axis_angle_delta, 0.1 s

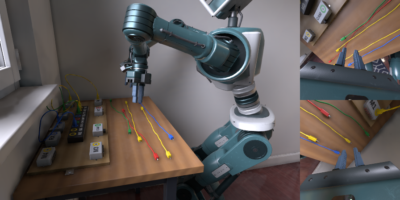R 558 -48 887, 31 -11 -94, 95 -2 31, 23. L 379 216 889, -1 25 -97, -32 -92 -23, 23. Base. Camera 23 972 1155, 35 -89 -30, -93 -37 0

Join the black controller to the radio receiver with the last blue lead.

right position: -1.8 -0.6 -1.1; rotation: -0.70 0.13 0.71 9.1
left position: -4.4 0.7 -1.2; rotation: 0.15 0.78 -0.61 8.2
base: 0.0 0.0 0.0
